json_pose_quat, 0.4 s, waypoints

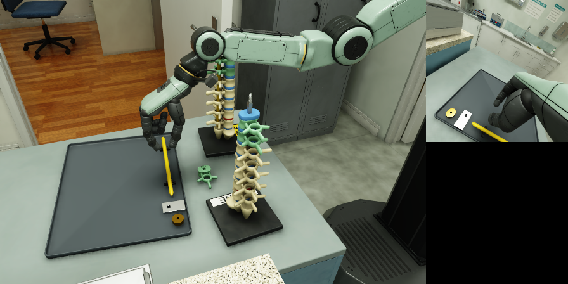R 879 -69 170, 2 17 -99, 99 -12 0, 8, tips 19 36 148, 21 75 150, 8 52 90, -13 48 80. Base. Camera 985 610 686, -26 -75 -60, -95 32 0
{"arm": {"position": [0.879, -0.069, 0.170], "rotation": [0.058, -0.747, -0.659, -0.063], "gripper": 0.008, "thumb": [0.019, 0.036, 0.148], "index": [0.021, 0.075, 0.150], "middle": [0.008, 0.052, 0.090], "ring": [-0.013, 0.048, 0.080]}, "base": [0.000, 0.000, 0.000]}

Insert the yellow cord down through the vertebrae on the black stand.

{"arm": {"position": [0.879, -0.069, 0.074], "gripper": 0.009, "thumb": [0.020, 0.037, 0.148], "index": [0.021, 0.076, 0.150], "middle": [0.008, 0.052, 0.089], "ring": [-0.013, 0.048, 0.079]}}
